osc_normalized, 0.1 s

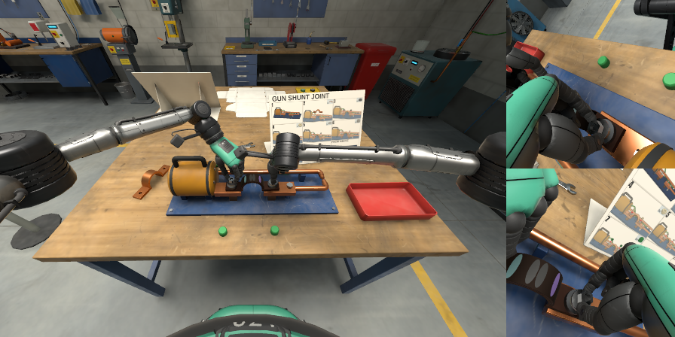R 480 -67 104, -1 -1 -100, 99 -11 -1, 4, tips 15 32 124, 16 59 125, 7 44 72, -10 40 64, -21 39 58. L 479 74 104, 0 2 -100, 51 86 1, 5, tips 14 -34 124, 15 -64 125, 7 -44 74, -10 -41 66, -21 -40 59. Base. Head 0 42. Camera 104 0 520, 71 0 -70, 0 -100 0

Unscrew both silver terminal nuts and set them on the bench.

[0.000, 0.000, 0.000, -0.004, -0.003, 0.311, 1.00, 0.000, 0.000, 0.000, 0.000, 0.000, 0.000, 0.000, 0.001, -0.007, 0.000, 0.000, -0.008, 0.000, 0.007, -0.011, -0.003, 0.002, -0.002, 0.002, 0.001, 0.303, 1.00, 0.007, -0.014, -0.007, 0.007, 0.015, -0.012, 0.000, 0.000, 0.000, 0.000, 0.000, 0.000, 0.000, 0.000, 0.000, 0.000, 0.000, 0.000, 0.000, 0.000]
